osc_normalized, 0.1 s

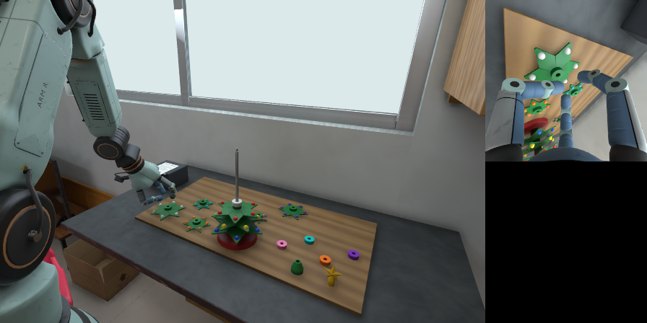R 393 232 66, 51 -2 -86, 86 -1 51, 30, tips 0 -12 132, 25 14 147, -25 14 146. Base. Camera -35 -435 482, 73 58 -36, 62 -78 0

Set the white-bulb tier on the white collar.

[0.000, 0.000, 0.000, 0.000, 0.000, 0.000, 0.58, 0.000, 0.000, 0.000, 0.000, 0.000, 0.000, 0.000, 0.000, 0.000, 0.000, 0.000, 0.000]
